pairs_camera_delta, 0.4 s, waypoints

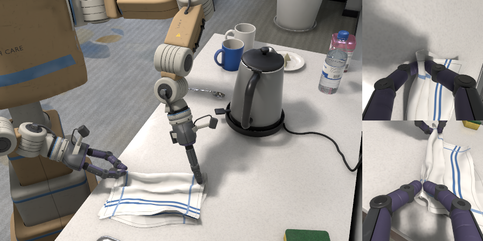R -157 129 989, 91 35 24, 3 52 -85, 0, tips 0 -9 147, 0 7 148. L 44 144 968, 29 94 16, 2 16 -99, 0, tips 0 9 147, 0 -7 148. Camera 1690, -2 -76 -65

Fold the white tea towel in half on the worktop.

R: position x=+1 y=+1 z=+8 rotation rx=-0.5 ry=+0.0 rz=+0.1 thumb thumb_x=+0 thumb_y=+15 thumb_z=-7 index index_x=+0 index_y=-20 index_z=-10 | L: position x=+0 y=+0 z=+7 rotation rx=-0.5 ry=+0.0 rz=+0.8 thumb thumb_x=+0 thumb_y=-15 thumb_z=-7 index index_x=+0 index_y=+20 index_z=-10
